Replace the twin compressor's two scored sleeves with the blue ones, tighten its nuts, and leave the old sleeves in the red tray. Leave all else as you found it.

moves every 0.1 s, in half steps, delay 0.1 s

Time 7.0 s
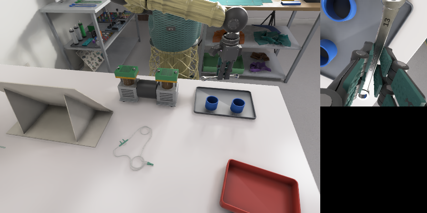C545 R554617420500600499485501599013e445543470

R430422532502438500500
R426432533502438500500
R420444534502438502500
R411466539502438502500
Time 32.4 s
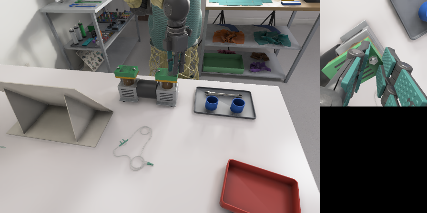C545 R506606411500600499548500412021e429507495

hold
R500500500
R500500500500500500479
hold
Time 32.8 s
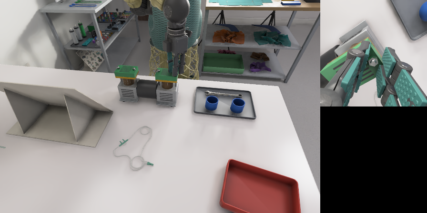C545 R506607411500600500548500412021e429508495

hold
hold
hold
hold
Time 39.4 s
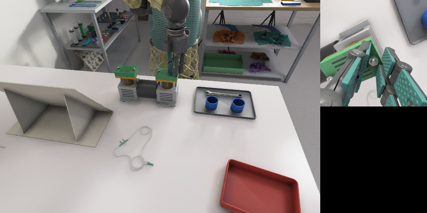C545 R505607410500600500541500409020e431507495

R500498502500526500500
R500500500
hold
R502500500500500500480
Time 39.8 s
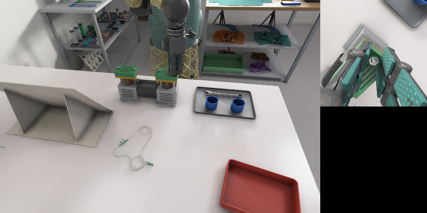C545 R505607411500600500521500402020e432505496

hold
hold
hold
R500500500500496500500
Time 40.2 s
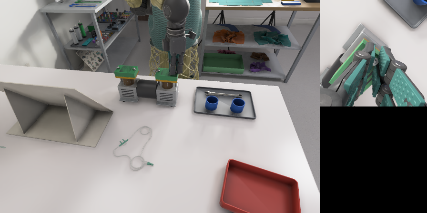C545 R505607411500600500521500402008e432505496

R500500500500462500500
R500500500500420500500
R500500500500398500500
R500500500500392500500
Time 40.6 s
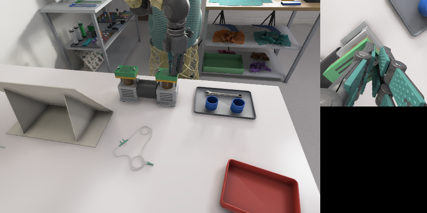C545 R505607411500600500558500418008e426511493

R500500500500392500500
R500502500500394500500
R500502500500392500500
R500502500500392500500
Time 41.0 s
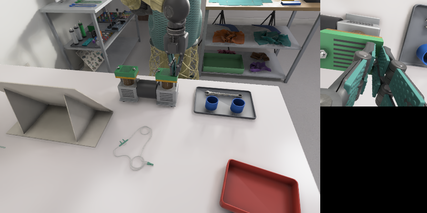C545 R505607411500600500599500487008e417521488

R500502500500394500500
R500502500500392500500
R500502500502392500500
R500502500502392500500
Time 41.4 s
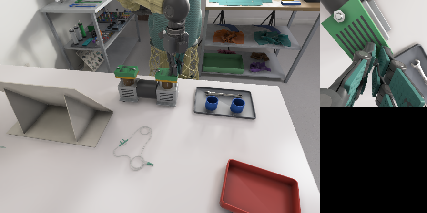C545 R505607411500600500577500563008e411530484

R500502500500392500500
R500502500500392500500
R500502500500394500500
R500502500500396500500
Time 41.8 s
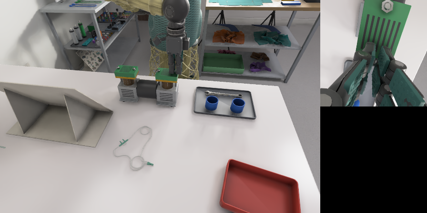C545 R505607411500600500506500600008e408539481

R500502500500398500500
R500502500500398502500
R500502500500398502500
R500502500500398500500
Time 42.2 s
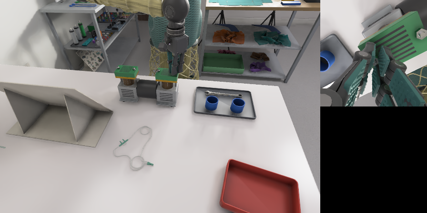C545 R505607411500600500434500575008e406545479

R500504500500398500500
R500504500500398502500
R500504500500398502500
R500504500500398500500
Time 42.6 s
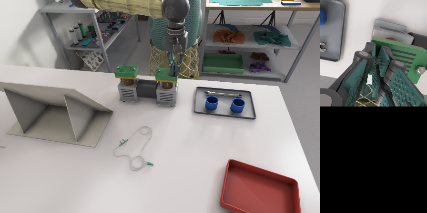C545 R505607410500600500400500507008e405551477

R500504500500398500500
R502504500500398502500
R502504500500408502500
R500504500500448500500
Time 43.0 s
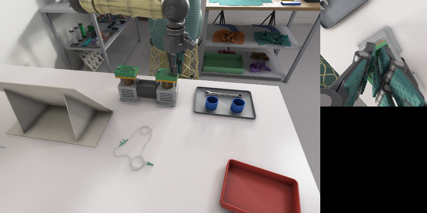C545 R505606410500600500423500436008e404556476

hold
hold
R502504500500500500512
hold
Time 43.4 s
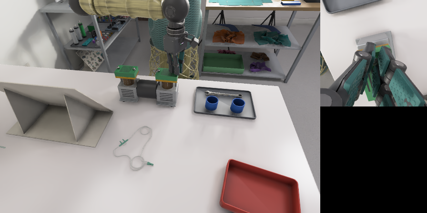C545 R505606410500600500433500425008e404556476

hold
hold
R500498502500502500500
R500500500500532500500
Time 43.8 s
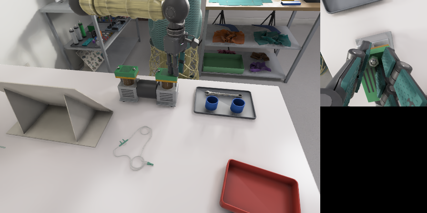C545 R505607411500600500433500425020e404556476

R500500500500572500500
R502498500502594500500
R502498500500600500500
R500500500500600500500
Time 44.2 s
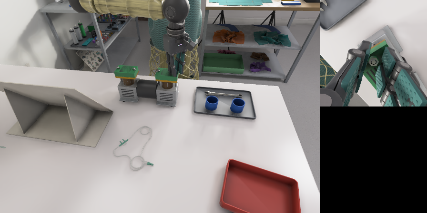C545 R505607410500600500404500471020e405552477

R500498502500600500500
R500500500500602500500
R500498500500604498500
R500498500500604498500
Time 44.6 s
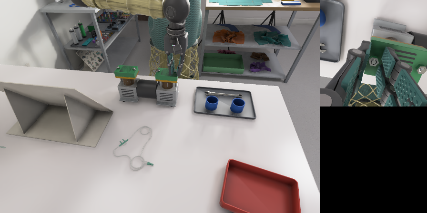C545 R505607411500600500411500546020e406546479

R500500500500606500500e505476509
R502500500500606500500
R502500500500606500500
R500498502500604500500
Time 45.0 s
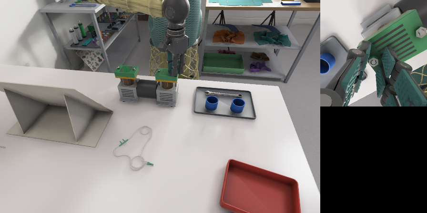C545 R505607410500600500472500596020e408539481

R500498500500606500500
R500498500498606500500
R500500500498606500500
R500498500500606498500
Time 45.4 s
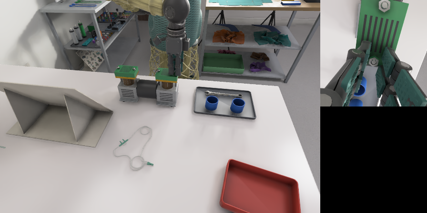C545 R505607411500600500550500587020e411532484

R500498500500606498500
R500498500500604500500
R502498500500604500500
R502498500500606500500
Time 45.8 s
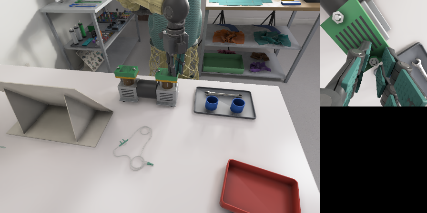C545 R505607410500600500597500525020e416523487

R500500502500606500500
R500498500498604500500
R500498500498604500500
R502498500500606498500
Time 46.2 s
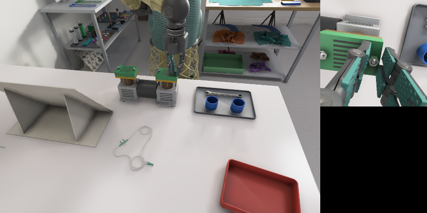C545 R505607410500600500585500447020e423514491

R502498500500606498500
R500498500500586500500
R500498502500542500500
R500500500500510500500
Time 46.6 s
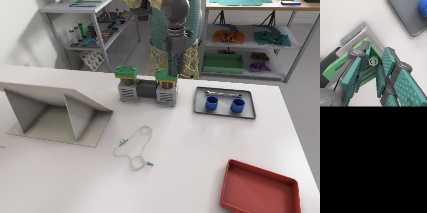C545 R505607411500600500532500405020e429508495

hold
hold
R502498500500500500480
hold
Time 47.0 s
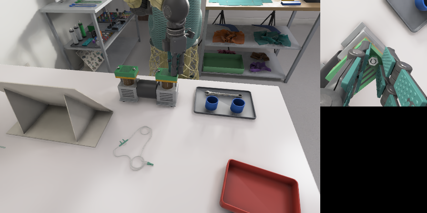C545 R505607411500600500531500405020e429508495

hold
hold
R500500500500494500500
R500500500500458500500
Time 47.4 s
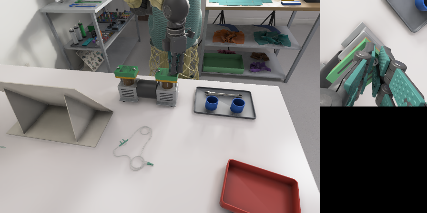C545 R505607411500600500531500405008e429508495

R500500500500418500500e470528485
R500500500500400500500
R500500500500394500500
R500500500500396500500
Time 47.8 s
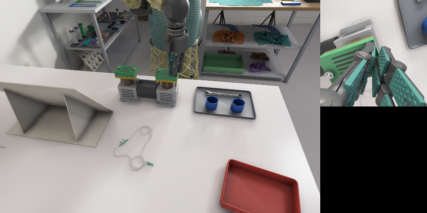C545 R505607411500600500580500440008e422515491

R500500500500396500500
R500502500500394500500
R500502500500394500500
R500502500500394500500
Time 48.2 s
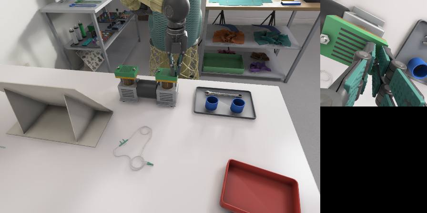C545 R505607411500600500599500516008e415525486

R500502500500396500500
R500502500500396500500
R500502500500394500500
R500502500500394500500
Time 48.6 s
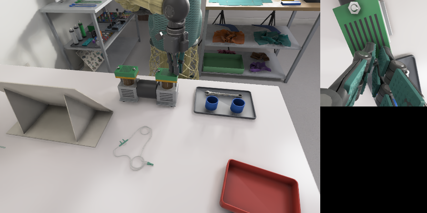C545 R505607411500600500557500582008e410534483

R500502500500396500500
R500502500500394502500
R500502500500394502500
R500502500500396502500
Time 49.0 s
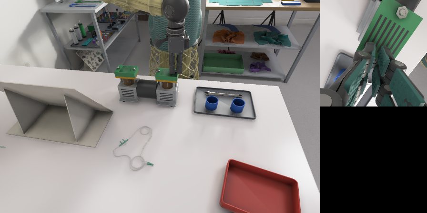C545 R505606411500600500480500598008e407541480

R500502500500394500500
R500502500500394500500
R500502500500396502500
R500502500500396502500
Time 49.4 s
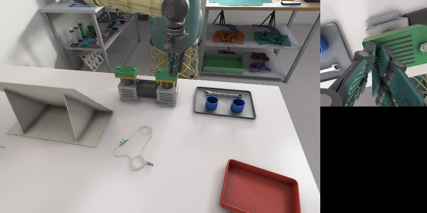C545 R505606411500600500416500553008e405548478

R500502500500394502500
R500502500500396500500
R500502500500398500500
R502502500500400502500
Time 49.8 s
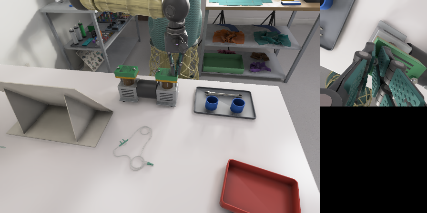C545 R505606410500600500403500478008e404553477

R502504500500402502500
R500504500500430500500
R500504500500470500500
hold
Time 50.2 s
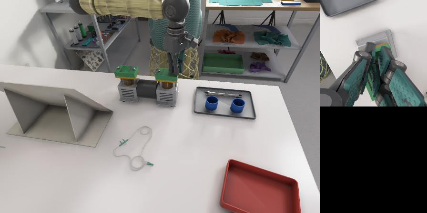C545 R505606410500600500432500427008e404556476

hold
R502504500500502500512
hold
hold
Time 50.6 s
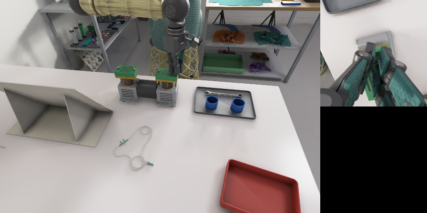C545 R505606410500600500433500426014e404556476

hold
R500498502500512500500
R500498500500550500500
R500498500500586500500
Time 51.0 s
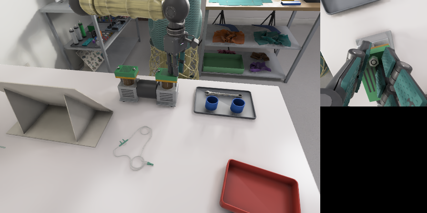C545 R505607411500600500426500432020e404555476

R502498502500598500500
R502500500500600500500e503484505
R500500500500600498500
R500500500500602498500
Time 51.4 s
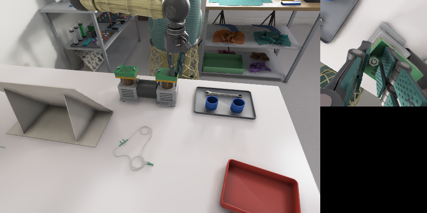C545 R506607411500600500400500500020e405551477

R500498500500604500500
R502498500500604500500
R500500500500604500500
R498498500500604498500
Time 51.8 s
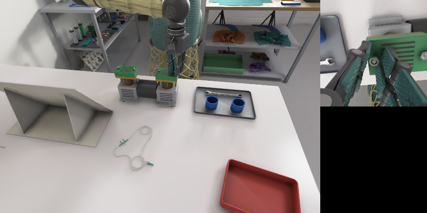C545 R505607411500600500430500571020e407544479

R500498500500606498500
R502500502500604500500
R502500500500606500500
R502498500500606500500
